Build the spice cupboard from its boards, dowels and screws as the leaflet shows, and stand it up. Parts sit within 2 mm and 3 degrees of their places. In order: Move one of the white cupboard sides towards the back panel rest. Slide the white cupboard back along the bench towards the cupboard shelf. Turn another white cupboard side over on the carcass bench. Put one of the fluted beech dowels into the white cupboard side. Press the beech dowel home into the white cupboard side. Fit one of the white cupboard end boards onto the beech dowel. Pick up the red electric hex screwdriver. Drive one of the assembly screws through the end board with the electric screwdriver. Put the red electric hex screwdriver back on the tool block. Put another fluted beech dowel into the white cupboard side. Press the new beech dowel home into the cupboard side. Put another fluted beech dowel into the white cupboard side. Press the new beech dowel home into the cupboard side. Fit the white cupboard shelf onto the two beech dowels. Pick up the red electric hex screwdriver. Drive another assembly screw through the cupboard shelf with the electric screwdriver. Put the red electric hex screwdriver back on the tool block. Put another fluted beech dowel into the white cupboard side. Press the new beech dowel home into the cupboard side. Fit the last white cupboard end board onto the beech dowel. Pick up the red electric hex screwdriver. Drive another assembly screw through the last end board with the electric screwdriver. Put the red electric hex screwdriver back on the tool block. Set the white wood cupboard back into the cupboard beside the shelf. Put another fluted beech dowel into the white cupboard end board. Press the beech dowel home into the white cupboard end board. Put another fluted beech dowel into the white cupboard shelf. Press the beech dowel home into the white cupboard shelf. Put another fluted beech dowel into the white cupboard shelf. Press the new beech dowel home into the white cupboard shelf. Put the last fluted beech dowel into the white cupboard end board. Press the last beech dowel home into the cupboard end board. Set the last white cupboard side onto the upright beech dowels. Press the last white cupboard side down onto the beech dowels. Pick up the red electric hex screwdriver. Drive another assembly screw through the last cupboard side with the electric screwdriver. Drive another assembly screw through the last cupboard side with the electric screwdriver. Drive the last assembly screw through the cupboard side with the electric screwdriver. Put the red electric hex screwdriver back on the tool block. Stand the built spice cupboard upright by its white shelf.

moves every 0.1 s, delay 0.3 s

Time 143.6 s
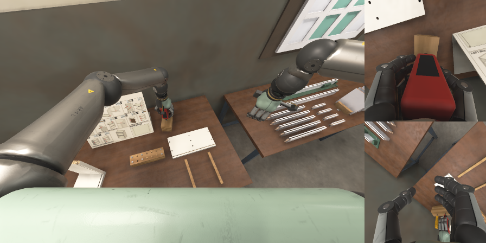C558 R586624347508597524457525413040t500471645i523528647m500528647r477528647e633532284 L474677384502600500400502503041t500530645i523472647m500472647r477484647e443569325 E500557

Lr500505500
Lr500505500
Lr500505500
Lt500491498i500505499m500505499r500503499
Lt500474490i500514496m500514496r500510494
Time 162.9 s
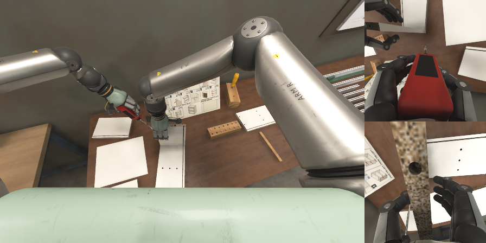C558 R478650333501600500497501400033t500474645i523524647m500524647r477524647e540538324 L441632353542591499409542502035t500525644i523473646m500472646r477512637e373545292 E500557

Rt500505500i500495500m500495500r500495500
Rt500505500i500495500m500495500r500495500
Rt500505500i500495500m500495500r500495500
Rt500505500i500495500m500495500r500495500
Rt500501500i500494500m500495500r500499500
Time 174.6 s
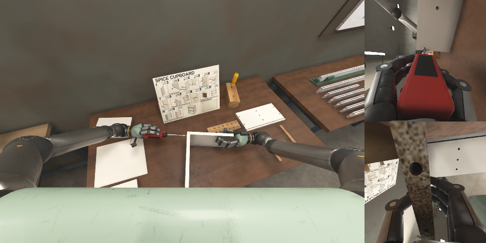C557 R551666333400500502498496400009t500486644i523512646m500513646r477514646e624595278 L469664341600502493498600500035t500524643i523472646m500471646r477512637e386597287 E500557

L506499499
L507499499
hold
L507499498
hold
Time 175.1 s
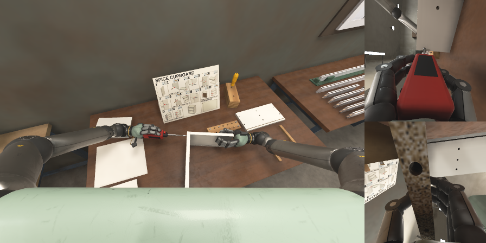C557 R551666333400500502498496400009t500486644i523512646m500513646r477514646e624595279 L469664341600502493498600499035t500524643i523472646m500471646r477512637e386597288 E500557

L507499499
L507498499
L507498499t500464481i500528491
L508499499
hold
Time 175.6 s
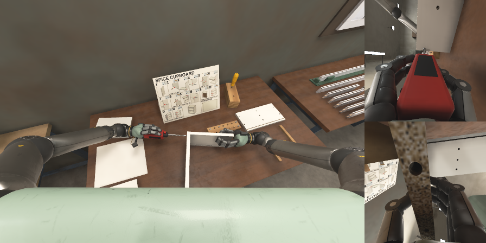C557 R551666333400500502498496400009t500486644i523512646m500513646r477514646e624595279 L470664341600502493498600499035t500524643i523472646m500471646r477512637e386597288 E500557

L508499498
hold
L508498498
L509498499
hold
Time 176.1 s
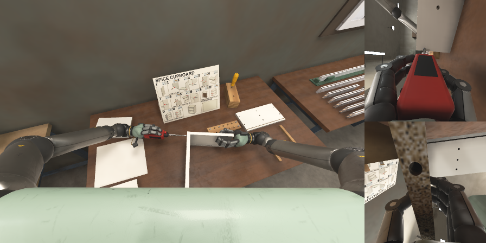C557 R551666333400500502498496400009t500486644i523512646m500513646r477514646e624595279 L470664341600502493498600499035t500524644i523472646m500471646r477512637e387597288 E500557

L509498499
L509499498
L510499498
hold
L510498499
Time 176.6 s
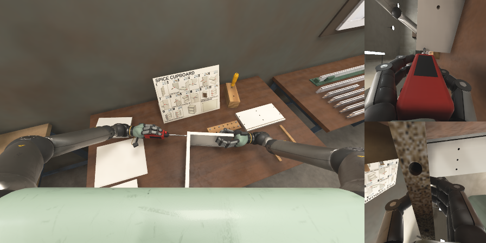C557 R551666333400500502498496400009t500486644i523512646m500513646r477514646e624595278 L471664341600502493498600499035t500524644i523472646m500471646r477512637e387597288 E500557

L510498499
L510498498
L511498498
hold
L511498499t500463479i500526492m500526492
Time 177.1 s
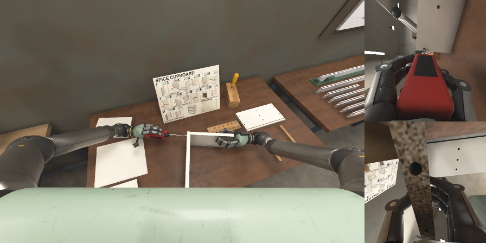C557 R551666333400500502498496400009t500486644i523512646m500513646r477514646e624595279 L472664341600502493498600498035t500524644i523472646m500471646r477512637e387597288 E500557

hold
L511498499
L511498498
L511498498
L511498498
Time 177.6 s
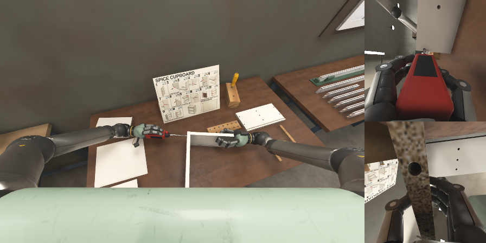C557 R551666333400500502498496400009t500486644i523512646m500513646r477514646e624595278 L472664341600502493498600498035t500524643i523471646m500471646r477512637e387597288 E500557

L511498498
R490502500499500500500 L511498498
R490502499 L511498498
R490502499499500500500 L511498498
L511498498
